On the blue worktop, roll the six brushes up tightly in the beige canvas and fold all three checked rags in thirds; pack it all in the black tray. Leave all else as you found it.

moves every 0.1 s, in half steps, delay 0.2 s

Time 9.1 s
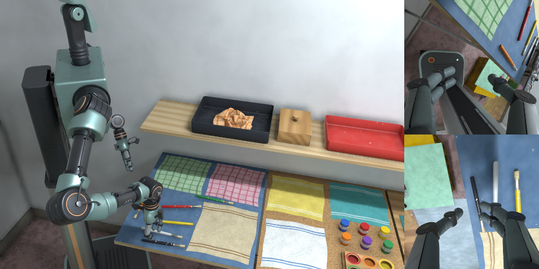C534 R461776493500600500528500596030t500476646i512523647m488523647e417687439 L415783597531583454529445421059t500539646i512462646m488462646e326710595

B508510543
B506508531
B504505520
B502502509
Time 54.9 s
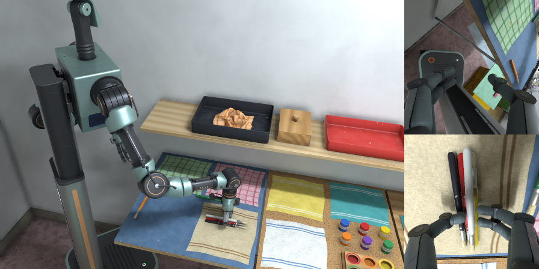C534 R531794519500600500523500597019t500481629i512517631m488517631e457719494 L410783610539583460542445428059t500539646i512462646m488462646e324710593

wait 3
R498486501
R498472504
R493466511
R486466527503502501500
R478478545504504500500
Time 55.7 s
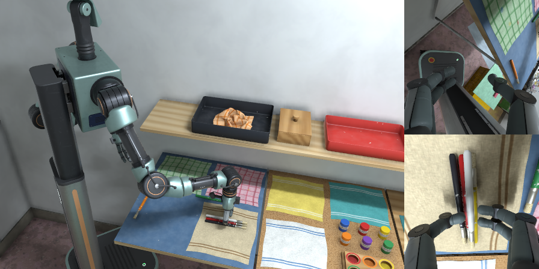C534 R531790520500600500523500597019t500481629i512518631m488517631e457719492 L410783610539583460542445428059t500539646i512462646m488462646e324710593

R472492563504504500500
R469502571504502500500
R470504573506502499500
R471504570506504499500
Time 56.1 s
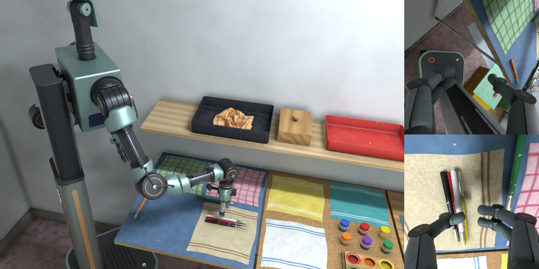C534 R526787531500600503525498597019t500481629i512518631m488517631e453722497 L410783610539583460542445428059t500539646i512462646m488462646e324711593

R473506564
R478510557
R484514544497502499500
R490516531494502501500
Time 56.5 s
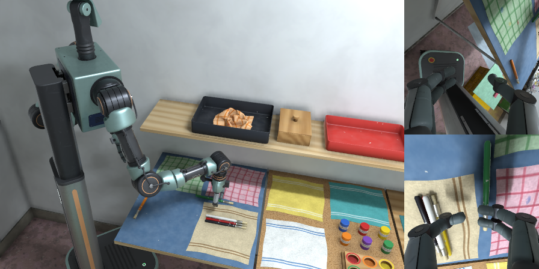C534 R520788545501600506527494596019t500481629i512518631m488517631e449727507 L410783610539583460542445428059t500539646i512462646m488462646e324710593

R494514522494500501500
R497508511
hold
hold
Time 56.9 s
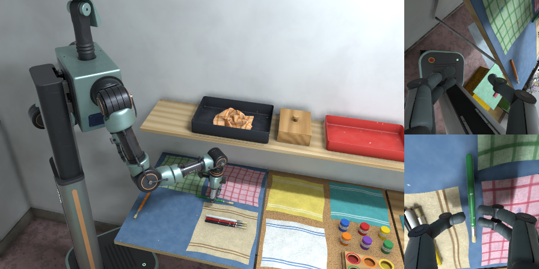C534 R519792552500600502528498596019t500481629i512518631m488517631e448729514 L410783610539583460542445428059t500539646i512462646m488462646e324710593

hold
hold
R500506500
R500514500498500501500
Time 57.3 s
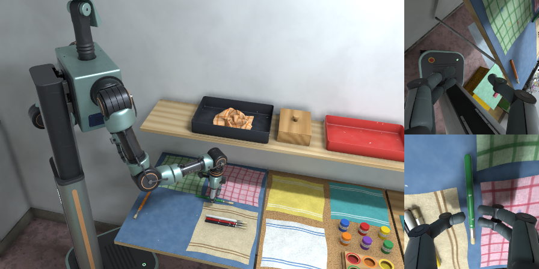C534 R519792552500600502528498596019t500481629i512518631m488517631e448729514 L410783610539583460542445428059t500539646i512462646m488462646e324710593

R499518503
R501516502
R501514502497500499500
R500510500
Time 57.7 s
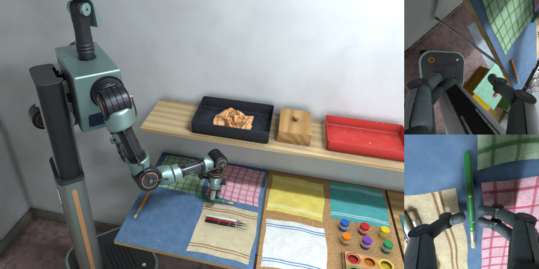C534 R519795552500600501528499596019t500481629i512518631m488517631e448729516 L410783610539583460542445428059t500539646i512462646m488462646e324710593

hold
R498500501
Rt500505500i500496500m500496500
Rm500495500
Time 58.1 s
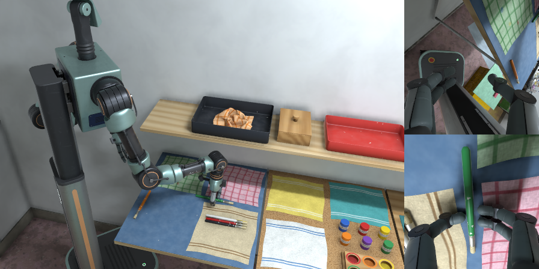C534 R519797552500600500528500596019t500481629i512517630m488517630e448729517 L410783610539583460542445428059t500539646i512462646m488462646e324710593

Rt500505500i500496500
Rt500503500i500496500m500495500
Rt500498500i500496500m500500501
Rt500499500i500500501m500499500
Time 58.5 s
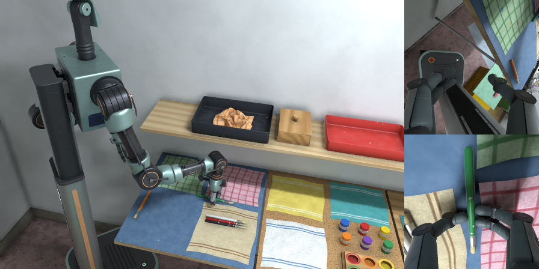C534 R519797552500600500528500596010t500486629i512513630m488513631e448729517 L410783610539583460542445428059t500539646i512462646m488462646e324710593

Rt500502499i500498500m500498499
Rt500504498i500498499m500497498
hold
Rm500497499
hold
Rt500503499
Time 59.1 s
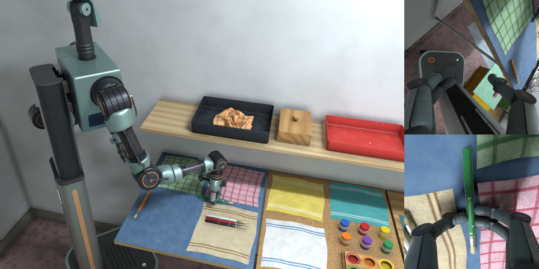C534 R519797552500600500528500596009t500486629i512512630m488512630e448729517 L410783610539583460542445428059t500539646i512462646m488462646e324711593

hold
R499498498
R499492498
R500484500
R498480501
R499478498t500503499i500498499m500498499
R501472486504500500500
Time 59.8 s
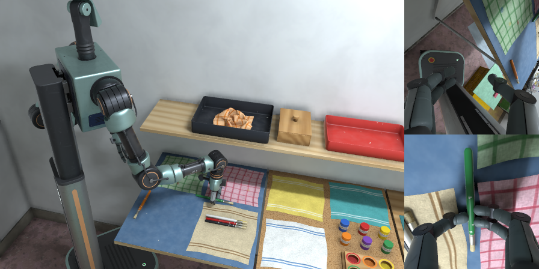C534 R519795552500600500528500596007t500487629i512511630m488511630e448729516 L410783610539583460542445428059t500539646i512462646m488462646e324711593

R504468470506500499500m500497499
R510468453506498499500
R516472440
R522480434500496500500
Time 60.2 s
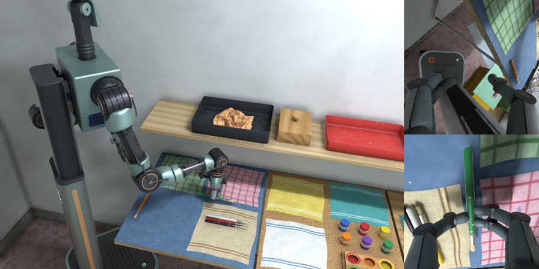C534 R520789548501600503527497596006t500487629i512511630m488511630e449727508 L410783610539583460542445428059t500539646i512462646m488462646e324711593

R523488431498496501500
R523490429496496500500
R524490430496496500500
R522494434496496500500
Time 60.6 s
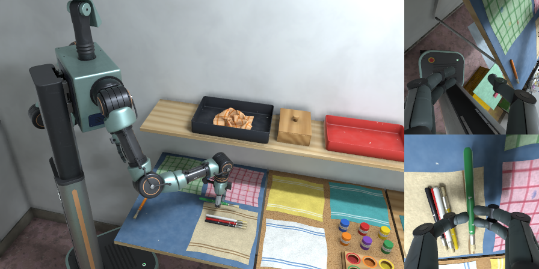C534 R525786533500600503525497597006t500487629i512511630m488511630e454722495 L410783610539583460542445428059t500539646i512462646m488462646e324711593

R519500441497496499500
R512512456
R506522474
R502524487
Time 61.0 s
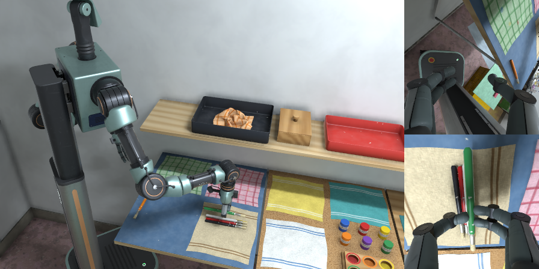C534 R530786519500600501522499598006t500487629i512511630m488511630e457717488 L410783610539583460542445428059t500539646i512462646m488462646e324710593

R499518498
R498508501
hold
hold
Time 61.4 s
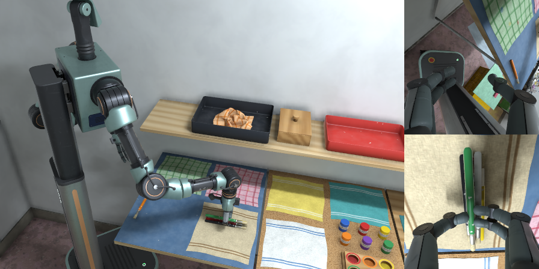C534 R530791516500600501522499598006t500487629i512511630m488511630e457718489 L410783610539583460542445428059t500539646i512462646m488462646e324710593

R498498501
R498500501t500502499i500498500m500498499
Rt500501500i500499500m500499500
Rt500499500i500501500m500501500
Rt500498500i500503500m500502500
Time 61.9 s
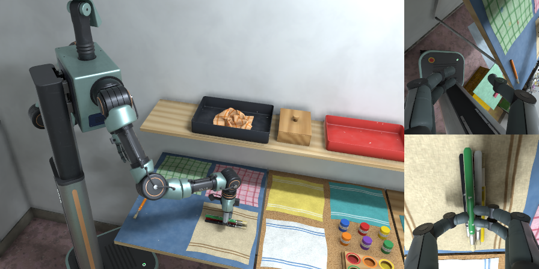C534 R530791516500600501522499598006t500487629i512511630m488511631e457718490 L410783610539583460542445428059t500539646i512462646m488462646e324710593

Rt500496500i500504500m500504500
Rt500495500i500505500m500506500
hold
Ri500503500
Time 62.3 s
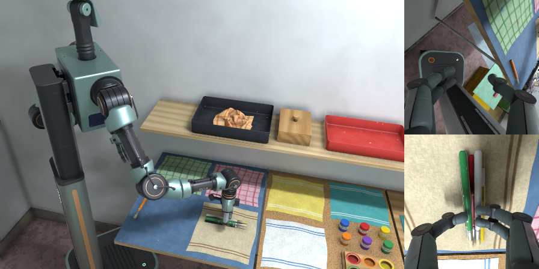C534 R530791516500600501522499598013t500484629i512515630m488514631e457718490 L410783610539583460542445428059t500539646i512462646m488462646e324710593

hold
hold
hold
hold
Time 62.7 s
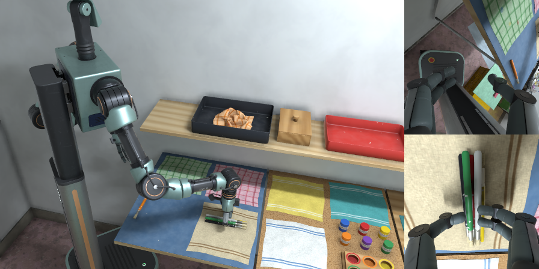C534 R530791516500600501522499598019t500482629i512517630m488517631e457718490 L410783610539583460542445428059t500539646i512462646m488462646e324710593

R498486501t500498500i500502500m500502500
R496472500
R482468501498506501500
R465470504500514500500
R451478508501522502500
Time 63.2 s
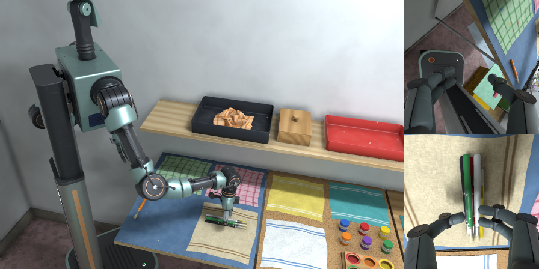C534 R529787516500600500524500597022t500480629i512519630m488519631e456716487 L410783610539583460542445428059t500539646i512462646m488462646e324710593

R444488507501526502500
R436496509503530501500
R432498510503532501500
R430500511503534501500
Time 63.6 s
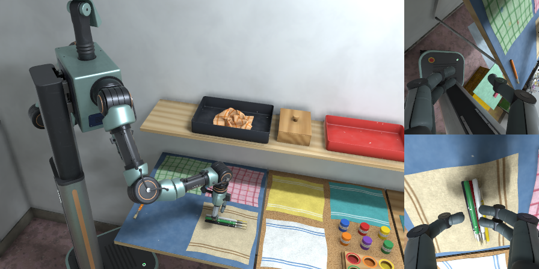C534 R517784518500600501541499591022t500480629i512519630m488519631e449714479 L410783610539583460542445428059t500539646i512462646m488462646e324711593

R428500512503536501500
R428500512503536501500
R432500510503534501500
R430500511503534501500
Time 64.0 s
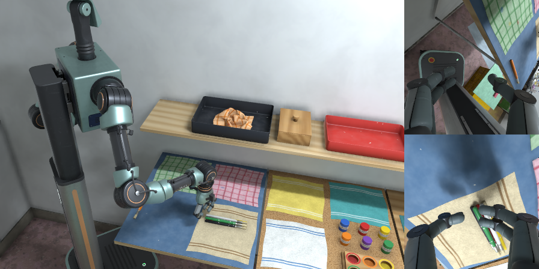C534 R502784520500600503564498577022t500480629i512519630m488519631e439712472 L410783610539583460542445428059t500539646i512462646m488462646e324711593

R430500511503534501500
R431500512503534501500
R431502512501534502500
R431502512501534502500
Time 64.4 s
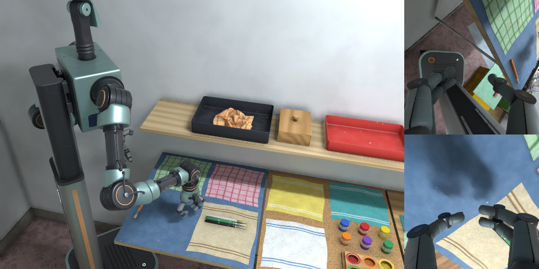C534 R487785523501600505581496558022t500480629i512519630m488519631e430709467 L410783610539583460542445428059t500539646i512462646m488462646e324711593

R432502514504534502500
R430504515502534503500
R433504516501534502500
R432504519501534502500
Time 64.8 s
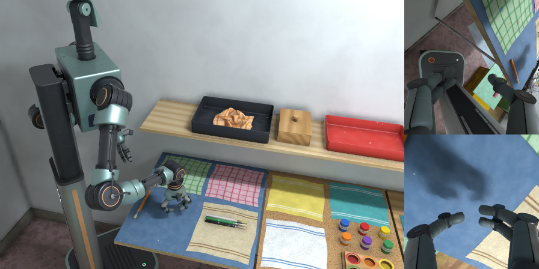C534 R472785525501600506593497536022t500480629i512519630m488519631e417709467 L410783610539583460542445428059t500539646i512462646m488462646e324711593

R432504519501534502500
R431504517501534502500
R433504516501532502500
R434504518502534503500
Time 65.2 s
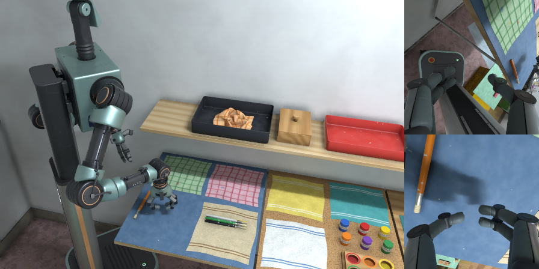C534 R457786529502600506599497510022t500480629i512519630m488519631e399710474 L410783610539583460542445428059t500539646i512462646m488462646e324711593

R437504518502532503500
R442504515501530502500
R448506514499526503500
R456510512497520502500
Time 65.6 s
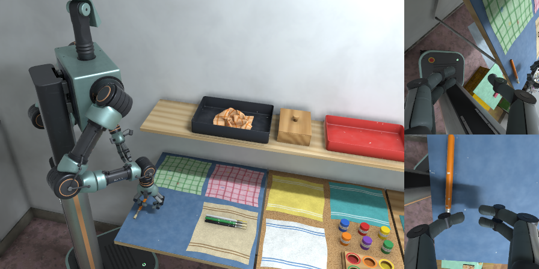C534 R443787532502600507599499486022t500480629i512519630m488519631e380707486 L410783610539583460542445428059t500539646i512462646m488462646e324710593

R464514509495516503500
R474516508495510503500
R483516507494506501500
R493508504
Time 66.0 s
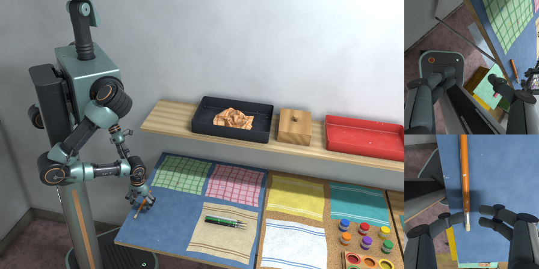C534 R435790534501600504596500474022t500480629i512519630m488519631e369704498 L410783610539583460542445428059t500539646i512462646m488462646e324710593

hold
hold
hold
hold
hold
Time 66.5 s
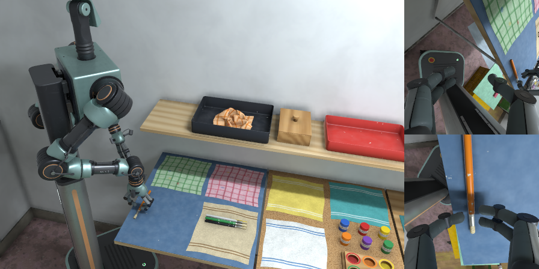C534 R434792535501600502596500473022t500480629i512519630m488519631e367704502 L410783610539583460542445428059t500539646i512462646m488462646e324710593

R503502501
hold
hold
hold
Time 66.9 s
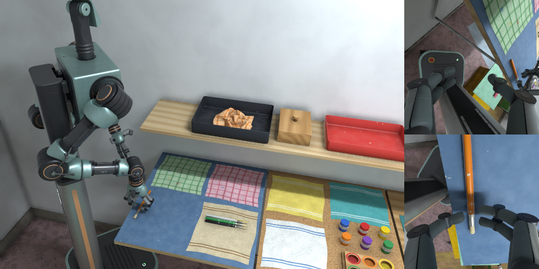C534 R434792535501600502596500473022t500480629i512519630m488519631e368704502 L410783610539583460542445428059t500539646i512462646m488462646e324710593

R501506502498500501500
R500514504
R501518506
R501518506498502501500
R501516506
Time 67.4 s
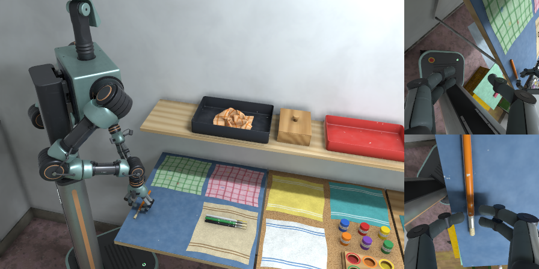C534 R434794535500600501596500473022t500480629i512519630m488519631e368705503 L410783610539583460542445428059t500539646i512462646m488462646e324710593

R501512506
R501508502
hold
hold
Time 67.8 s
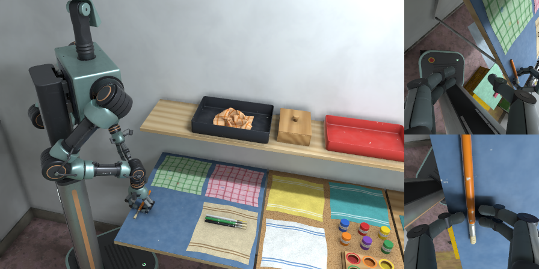C534 R435797536500600501596500472022t500480629i512519630m488519630e369707505 L410783610539583460542445428059t500539646i512462646m488462646e324710593

Rt500505500i500496500m500496500
Rt500506500
Ri500496500m500496500
Rt500503501i500496501m500496501
Rt500502501i500496501m500496501
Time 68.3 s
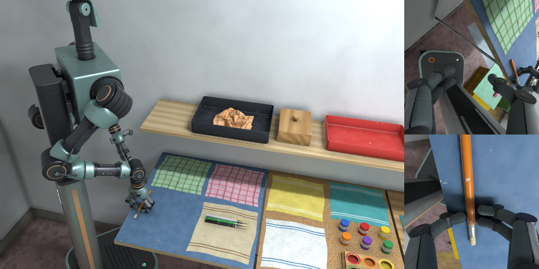C534 R435797536500600501596500472015t500484629i512516630m488516630e369707505 L410783610539583460542445428059t500539646i512462646m488462646e324711593

Rt500502501i500496501m500496501
Rt500498500i500495500m500501500
Rt500500499i500499499m500499499
Rt500502499i500499499m500498499
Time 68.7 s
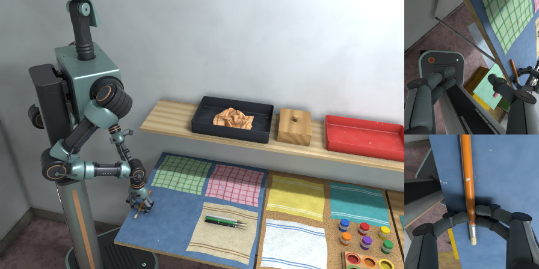C534 R435797536500600501596500472009t500486630i512513631m488513631e369707505 L410783610539583460542445428059t500539646i512462646m488462646e324710593

Rt500503498
hold
Rt500503499i500498500
Ri500498499
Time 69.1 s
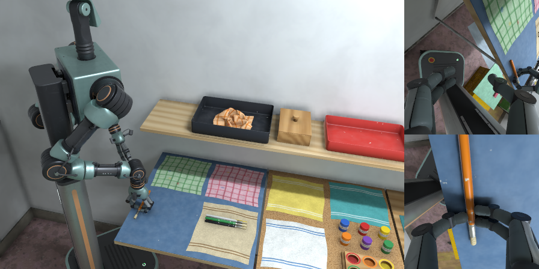C534 R435797536500600501596500472009t500486629i512512630m488512630e369707505 L410783610539583460542445428059t500539646i512462646m488462646e324711593

hold
hold
R500494500
R500486500
R500480500m500497499
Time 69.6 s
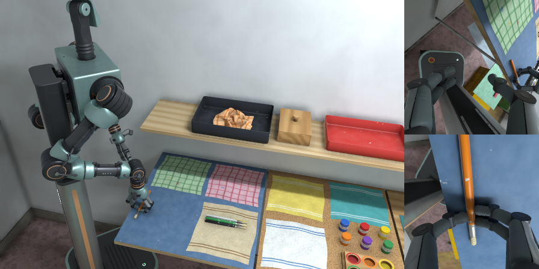C534 R435797536500600501596500472008t500486629i512512630m488512630e369707505 L410783610539583460542445428059t500539646i512462646m488462646e324711593

R502478499i500498499
R511474491505496497500
R523470484510490497500t500502499
R537472483509484499500i500497499
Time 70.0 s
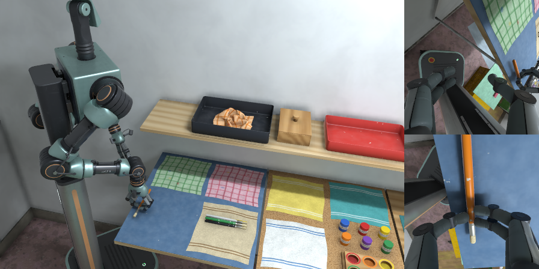C534 R436792536501600502596500473007t500487629i512511630m488511630e369705502 L410783610539583460542445428059t500539646i512462646m488462646e324711593

R548480484506478499500
R558486485502472499500
R561490485499470498500
R562492487499468498500
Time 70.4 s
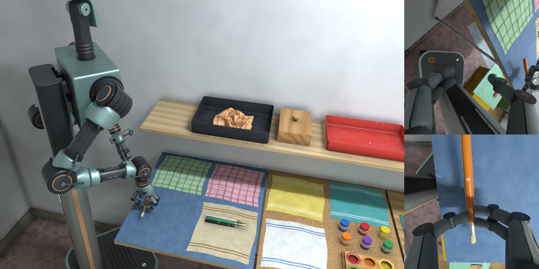C534 R445788532501600507599499488006t500487629i512511630m488511630e382708484 L410783610539583460542445428059t500539646i512462646m488462646e324711593

R561494485499468498500
R559492486499470498500
R561492485499468498500
R561492485499468498500
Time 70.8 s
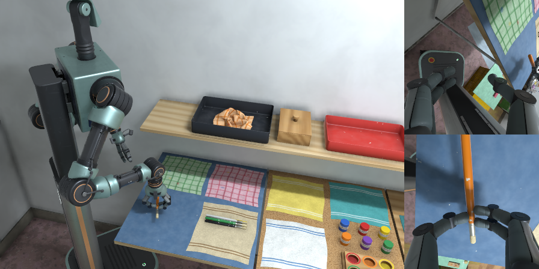C534 R459786529501600506599498512006t500487629i512511630m488511630e401710473 L410783610539583460542445428059t500539646i512462646m488462646e324710593

R560492488499470498500
R560492488498470497500
R557492487498470497500
R559492486499468498500
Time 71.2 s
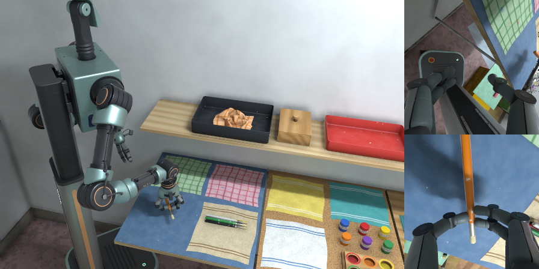C534 R472785526501600506594497535006t500487629i512511630m488511630e417709467 L410783610539583460542445428059t500539646i512462646m488462646e324710593

R562494487499468498500
R566496490499470498500
R568496490499470498500
R569498492497470499500
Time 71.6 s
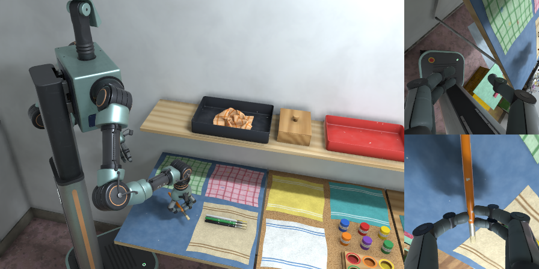C534 R486784523501600505583496556006t500487629i512511630m488511630e430707466 L410783610539583460542445428059t500539646i512462646m488462646e324710593

R569498492497468499500
R568498493497468499500
R569498492499468498500
R568498493497470499500
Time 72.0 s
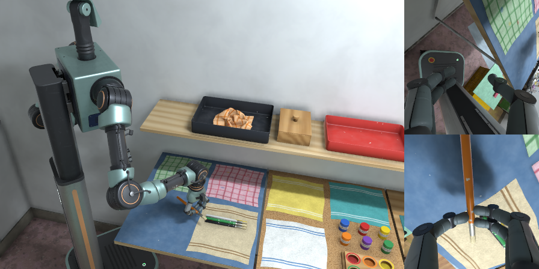C534 R501783521500600504567497574006t500487629i512511630m488511630e440710470 L410783610539583460542445428059t500539646i512462646m488462646e324710593

R568498493496470498500
R570498494496468498500
R569498492497468499500
R568498493497468499500
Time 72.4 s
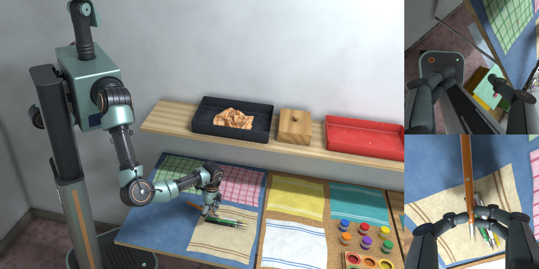C534 R516783519500600502548498588006t500487629i512511630m488511630e448714478 L410783610539583460542445428059t500539646i512462646m488462646e324710593

R565498492499470498500
R560502493499474498500
R554510497499478498500
R539520500499486498500
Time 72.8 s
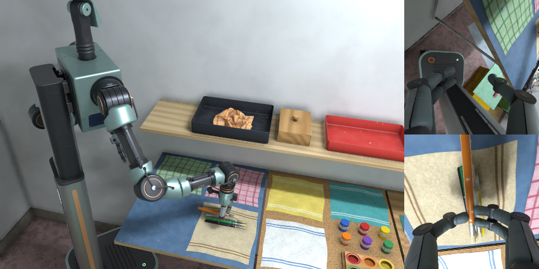C534 R531784517499600501528499596006t500487629i512511630m488511630e458715487 L410783610539583460542445428059t500539646i512462646m488462646e324710593

R523528500
R510526501
R503518501
R498510501
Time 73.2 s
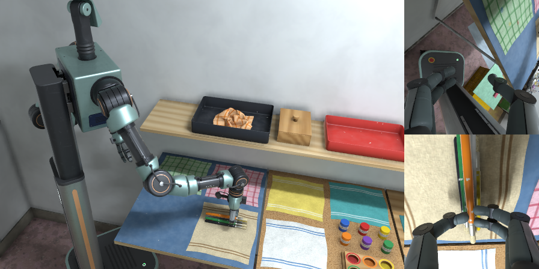C534 R537790517500600501522499598006t500487629i512511630m488511630e462717494 L410783610539583460542445428059t500539646i512462646m488462646e324710593

R497502499
hold
hold
hold
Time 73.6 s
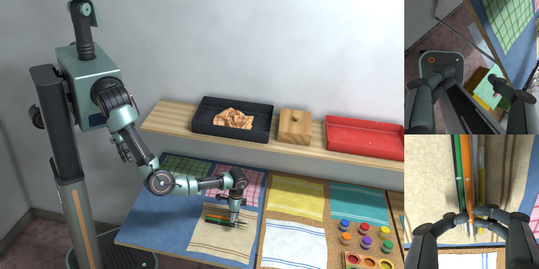C534 R537791517500600501522499598006t500487629i512511630m488511630e462717495 L410783610539583460542445428059t500539646i512462646m488462646e324710593

hold
R496496500
hold
hold
hold
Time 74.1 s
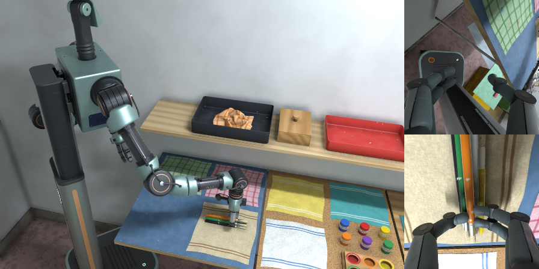C534 R537791517500600501522499598006t500487629i512511630m488511630e462717494 L410783610539583460542445428059t500539646i512462646m488462646e324711593

R498498501
R498500501t500501500
Ri500499500m500499500
Rt500499500i500501500m500501500
Rt500498500i500503500m500503500
Rt500496500i500504500m500504500
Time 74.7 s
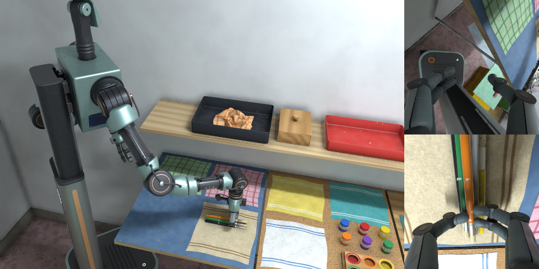C534 R537791517500600501522499598007t500487629i512511630m488511630e462717495 L410783610539583460542445428059t500539646i512462646m488462646e324710593

R498498501t500495500i500506500m500506500
hold
hold
Ri500502500
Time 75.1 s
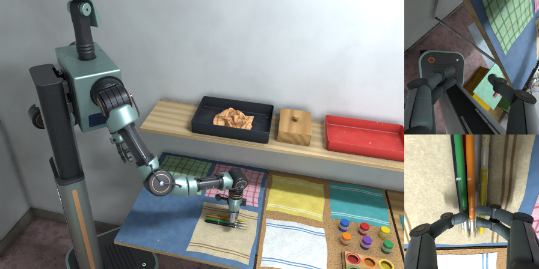C534 R537791517500600501522499598017t500482629i512516630m488516630e462717495 L410783610539583460542445428059t500539646i512462646m488462646e324710593

Rt500499500
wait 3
R498486501t500498500i500502500m500503500
R497472502
R494464506498502501500
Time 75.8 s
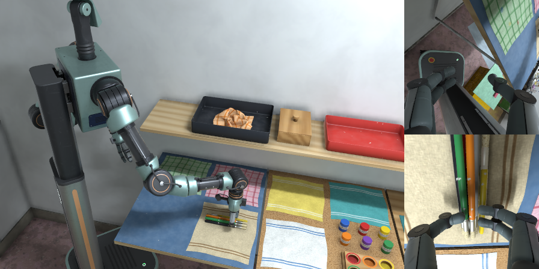C534 R537791517500600501522499598020t500481629i512518630m488517630e462717494 L410783610539583460542445428059t500539646i512462646m488462646e324710593

R490462515
R484464528500502500500
R477468536
R476478539500502500500
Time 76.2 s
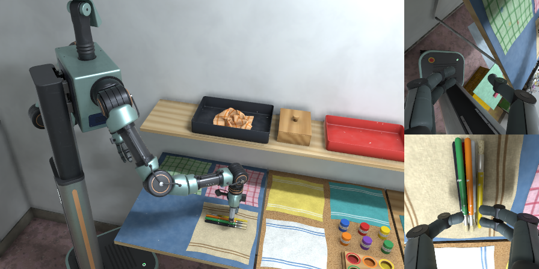C534 R536784519500600500523500597023t500479629i512520630m488520630e461717492 L410783610539583460542445428059t500539646i512462646m488462646e324710593

R476484539
R480486533
R485488525
R492494514
